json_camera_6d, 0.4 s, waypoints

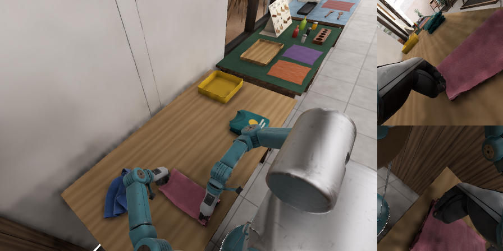R 87 380 828, 7 66 75, -62 62 -48, 6, tips 16 37 123, 21 57 124, 4 59 125. L -121 280 943, 7 66 75, -62 62 -49, 0, tips 16 -44 120, 21 -54 123, 4 -56 123. Base. Camera 1719, -7 -66 -75
{"right": {"position": [0.087, 0.380, 0.828], "rotation": [0.783, 0.430, -0.448, -0.618, 0.620, -0.485], "gripper": 0.006, "thumb": [0.016, 0.037, 0.123], "index": [0.021, 0.057, 0.124], "middle": [0.004, 0.059, 0.125]}, "left": {"position": [-0.121, 0.280, 0.943], "rotation": [0.783, 0.427, -0.452, -0.618, 0.617, -0.487], "gripper": 0.000, "thumb": [0.016, -0.044, 0.120], "index": [0.021, -0.054, 0.123], "middle": [0.004, -0.056, 0.123]}, "base": [0.000, 0.000, 0.000]}

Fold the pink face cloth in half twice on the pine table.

{"right": {"position": [0.086, 0.398, 0.836], "rotation": [0.784, 0.430, -0.448, -0.618, 0.619, -0.485], "gripper": 0.012, "thumb": [0.016, 0.033, 0.124], "index": [0.021, 0.060, 0.125], "middle": [0.004, 0.061, 0.126]}, "left": {"position": [-0.118, 0.288, 0.955], "rotation": [0.783, 0.427, -0.452, -0.617, 0.618, -0.487], "gripper": 0.012, "thumb": [0.015, -0.033, 0.125], "index": [0.022, -0.060, 0.125], "middle": [0.004, -0.060, 0.125]}, "base": [0.000, 0.000, 0.000]}
